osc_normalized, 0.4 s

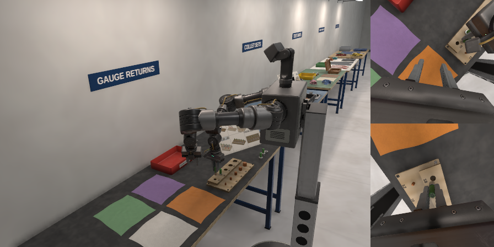R 424 79 105, -1 -1 -100, 97 -25 -1, 14. L 502 234 213, 12 -33 -94, -94 -35 0, 42. Base. Camera -165 1491 985, 46 -82 -34, -88 -47 -5

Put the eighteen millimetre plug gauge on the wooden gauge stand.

[-0.001, 0.002, -0.069, 0.000, 0.000, 0.000, 0.85, 0.000, 0.000, 0.000, 0.000, 0.000, 0.000, 0.23, 0.000, 0.000, 0.000]
